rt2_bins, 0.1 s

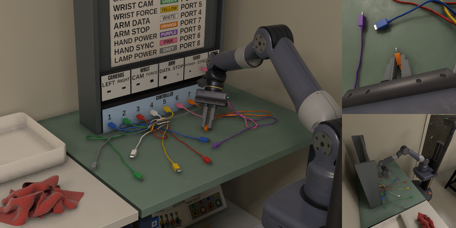R 608 -44 16, -25 40 -88, 86 52 0, 12. Base. Camera -599 1120 795, 71 -58 -40, -63 -78 2

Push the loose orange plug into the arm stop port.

0 129 127 133 128 128 128 255 128 128 128
